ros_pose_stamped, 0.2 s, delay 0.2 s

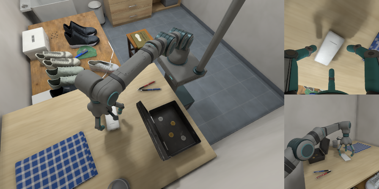R 695 316 53, 2 3 -100, 99 -15 2, 110, tips 0 -64 179, 56 33 179, -56 32 179. Camera 637 625 723, -21 -45 -87, -91 42 0
pose: {position: {x: 0.6952, y: 0.3161, z: 0.0534}, orientation: {x: -0.759, y: -0.651, z: -0.016, w: 0.004}}
gripper: {position: 0.1099}
thumb: {thumb_x: 0.0000, thumb_y: -0.0645, thumb_z: 0.1790}
index: {index_x: 0.0562, index_y: 0.0328, index_z: 0.1790}
middle: {middle_x: -0.0561, middle_y: 0.0323, middle_z: 0.1792}

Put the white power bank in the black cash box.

pose: {position: {x: 0.6962, y: 0.3176, z: 0.0264}, orientation: {x: -0.759, y: -0.651, z: 0.005, w: 0.010}}
gripper: {position: 0.1101}
thumb: {thumb_x: 0.0000, thumb_y: -0.0644, thumb_z: 0.1791}
index: {index_x: 0.0558, index_y: 0.0327, index_z: 0.1792}
middle: {middle_x: -0.0560, middle_y: 0.0321, middle_z: 0.1792}
